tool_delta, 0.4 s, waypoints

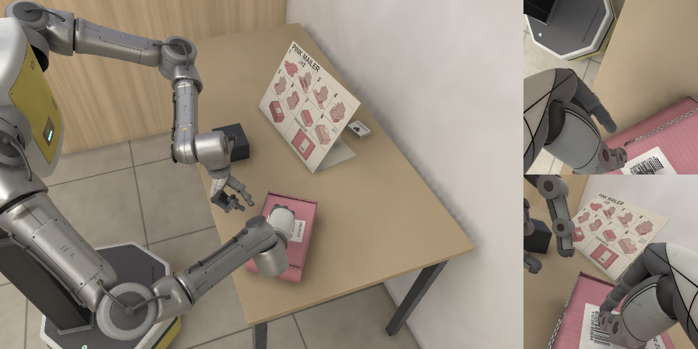R 37 983 672, -6 88 48, 39 -42 82, 0, tips 18 44 130, 19 57 136, 7 50 65, -11 47 58. L -47 944 706, 71 67 -21, 67 -74 -9, 11, tips 15 -32 134, 17 -70 135, 6 -47 80, -11 -43 71. Base. Camera 1884, 0 75 66, 100 0 0

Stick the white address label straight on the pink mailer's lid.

R498492516500500500500t508533481i508462475m500498506r500498505 L500500501500500500501t500500500i499500500m500500499r500500500 B500500500
